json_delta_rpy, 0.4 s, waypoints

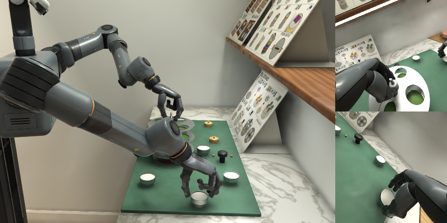R 565 -352 56, 0 1 -100, 100 0 0, 51, tips 17 13 124, 27 80 125, 6 80 125, -13 40 66. L 539 -25 174, 1 -29 -96, -99 11 -4, 16, tips 16 -29 123, 25 -64 125, 6 -59 124, -14 -43 57. Base. Camera 344 -1139 561, 15 94 -31, 99 -16 0

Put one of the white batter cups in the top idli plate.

{"right": {"position": {"x": 0.1, "y": 0.1, "z": -12.8}, "rotation": {"roll": 0.2, "pitch": -0.1, "yaw": 0.0}, "grip": 0.32, "thumb": {"thumb_x": 0.0, "thumb_y": 5.2, "thumb_z": 0.0}, "index": {"index_x": -0.2, "index_y": -3.5, "index_z": 0.0}, "middle": {"middle_x": 0.0, "middle_y": -4.7, "middle_z": -0.9}, "ring": {"ring_x": -0.2, "ring_y": 0.1, "ring_z": -0.4}}, "left": {"position": {"x": 4.3, "y": 3.5, "z": 10.6}, "rotation": {"roll": 0.5, "pitch": -0.1, "yaw": -2.4}, "grip": 0.28, "thumb": {"thumb_x": 0.0, "thumb_y": 6.0, "thumb_z": 0.0}, "index": {"index_x": 1.1, "index_y": -7.1, "index_z": 0.1}, "middle": {"middle_x": 0.0, "middle_y": -8.4, "middle_z": 0.0}, "ring": {"ring_x": 0.0, "ring_y": 1.0, "ring_z": 1.0}}, "base": {"forward": 0.2, "left": 0.0, "turn_left": 0.0}}
